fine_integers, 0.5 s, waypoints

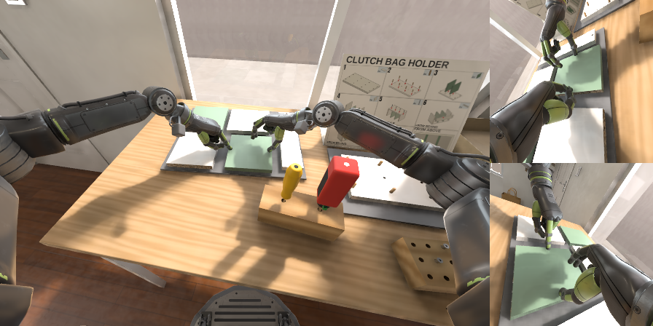R 572 -60 51, 3 37 -93, 64 71 30, 55, tips 16 12 124, 24 82 125, 6 82 125, -10 40 67, -22 39 60. L 546 111 36, 0 1 -100, -43 90 0, 0, tips 33 -78 95, 28 -107 124, 5 -40 64, -10 -37 59, -22 -37 55. Base. Head 0 47. Camera 101 0 454, 68 0 -73, 0 -100 0
57201,-5982,5105,-10235,-28083,-5458,5482,1557,1241,12440,2352,8198,12544,599,8249,12537,-994,4014,6655,-2168,3924,6007,54624,11069,3620,-6971,30594,86,0,3271,-7810,9453,2771,-10724,12369,536,-3984,6377,-991,-3719,5912,-2184,-3735,5475,0,0,0,10,8234

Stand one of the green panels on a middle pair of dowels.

57026,-8031,5268,-10329,-28067,-5422,5691,1541,1102,12461,2349,8217,12545,597,8180,12539,-980,3988,6575,-2150,3926,6017,55066,12868,3849,-6960,30624,201,0,3362,-7821,9523,2857,-10888,12077,539,-3986,6368,-955,-3767,5955,-2159,-3730,5468,-1,21,1,-15,8220
